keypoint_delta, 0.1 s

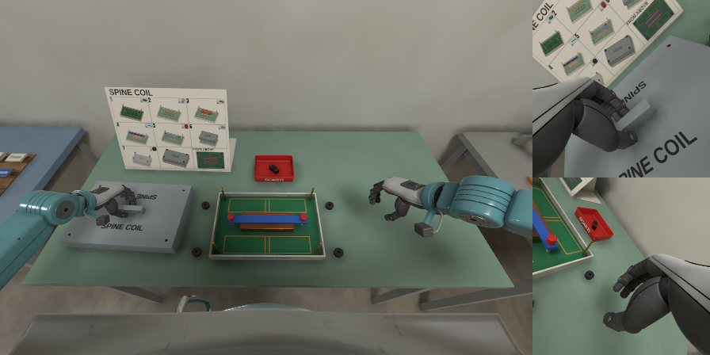R 309 504 274, 0 100 0, -34 0 94, 36, tips 15 21 124, 24 72 125, 6 72 126. L -437 597 323, 0 100 0, -6 0 -100, 25, tips 15 -27 125, 24 -66 126, 7 -67 125. Base. Head 0 53. Camera 667, 0 80 60, 100 0 0

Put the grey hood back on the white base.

R500500500t500500500i500500500m500500500 L500500500501500509500500491t500495500i500505500m500505500 B500500500
